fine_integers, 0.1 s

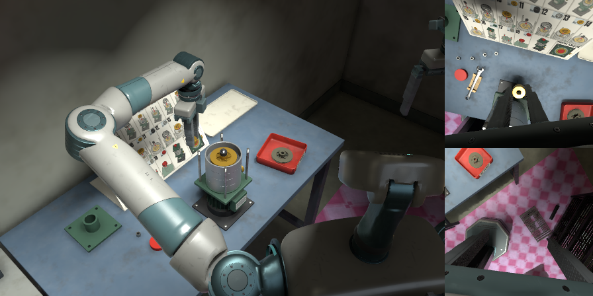R 455 -345 419, 1 0 -100, 0 -100 0, 128. L 626 278 231, 1 0 -100, 90 -44 1, 27. Base. Camera -313 318 1088, 71 -10 -69, -14 -99 0
45493,-34457,41862,31405,-3,85,12800,62578,27773,23145,26635,16606,125,2665,0,0,0

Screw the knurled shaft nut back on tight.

45491,-34479,41853,31412,-4,90,12800,61751,24201,30341,24820,19176,82,19,-4,0,-1
